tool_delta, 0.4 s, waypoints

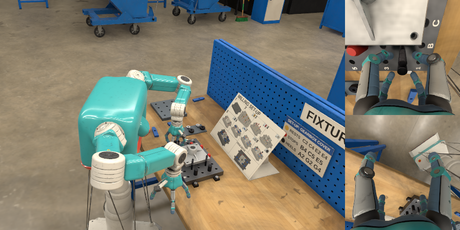R 49 913 866, -1 100 0, -12 0 99, 126, tips 0 -73 123, 72 0 123, 0 72 123, -72 0 123. L 79 1028 1363, 0 100 -1, -35 -1 -94, 57, tips 0 35 124, 34 0 124, 0 -35 124, -35 0 123. Base. Camera 1079, 3 53 85, 100 -6 0

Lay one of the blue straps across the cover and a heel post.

Rt500500500i500500500m500500500 L502478457500500500507t500504500i505500500m500495500r497500500 B500500500
